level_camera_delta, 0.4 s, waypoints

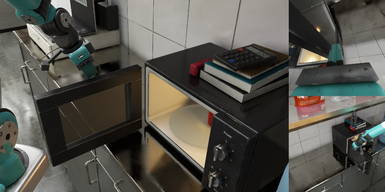R -169 406 773, 37 91 19, -47 1 88, 0. Camera 682, 0 54 84, 100 0 0

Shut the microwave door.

R503518498500498501500
